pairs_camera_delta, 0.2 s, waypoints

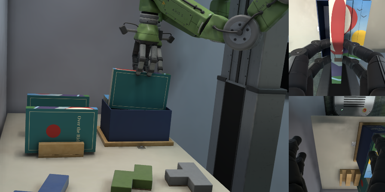R 16 -98 1377, -9 98 19, 32 21 -93, 126, tips 18 -74 147, 18 74 147, -18 74 147, -18 -74 147. L -7 -80 1154, -13 97 18, -26 -21 94, 17, tips 19 16 146, 18 -17 146, -18 -17 146, -18 17 146. Camera 372, 9 -98 -19

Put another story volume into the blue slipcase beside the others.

R: position x=+0 y=+0 z=+0 | L: position x=-6 y=+31 z=+4 rotation rx=+1.6 ry=+0.4 rz=-1.3 grip=-15 thumb thumb_x=+0 thumb_y=-27 thumb_z=-15 index index_x=+0 index_y=+38 index_z=-22 middle middle_x=+0 middle_y=+38 middle_z=-23 ring ring_x=+0 ring_y=-36 ring_z=-22
